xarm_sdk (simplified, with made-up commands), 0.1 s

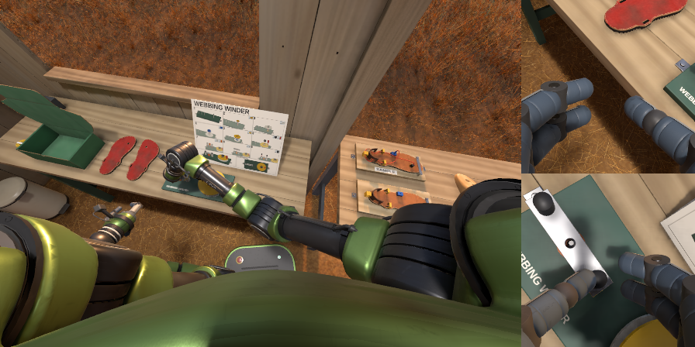R 494 317 890, 46 16 -87, 67 -71 22, 18, tips 0 -18 146, 12 16 147, -12 17 146. L 322 479 942, 65 41 -64, 53 -85 0, 24, tips 0 21 145, 12 -20 147, -12 -20 146. Base. Head -4 62. Camera 97 -2 1584, 47 -3 -88, -7 -100 0
right.set_servo_cartesian([493.7, 316.5, 890.0, 165.7, -25.9, 49.6])
right.set_gripper_position(118)
right.move_thumb(0.0, -18.1, 145.6)
right.move_index(11.5, 16.3, 146.7)
right.move_middle(-11.5, 16.6, 146.3)
left.set_servo_cartesian([321.7, 478.9, 941.7, 179.8, -50.2, 32.2])
left.set_gripper_position(162)
left.move_thumb(0.0, 21.2, 145.4)
left.move_index(11.5, -19.8, 146.9)
left.move_middle(-11.5, -20.1, 146.2)
base.move(0.0, 0.0, 0.0)
head.move(-3.7, 61.9)

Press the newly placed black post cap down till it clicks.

right.set_servo_cartesian([495.6, 314.8, 890.5, 169.4, -20.5, 44.6])
right.set_gripper_position(120)
right.move_thumb(0.0, -17.9, 145.6)
right.move_index(11.5, 16.7, 146.9)
right.move_middle(-11.5, 16.8, 146.2)
left.set_servo_cartesian([321.8, 478.8, 941.8, 179.9, -50.2, 32.1])
left.set_gripper_position(163)
left.move_thumb(0.0, 21.3, 145.4)
left.move_index(11.5, -20.5, 146.9)
left.move_middle(-11.5, -20.2, 146.2)
